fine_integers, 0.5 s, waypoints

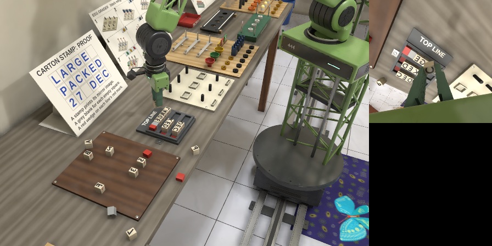R 824 -118 899, 0 0 -100, -20 -98 0, 21. Base. Camera 1324 701 1611, -46 -61 -64, -80 60 0
82400,-11793,89860,31253,-3176,-34,2087,0,0,0

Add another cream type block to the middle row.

79035,-7579,87535,30643,7096,-76,1096,0,-10,1
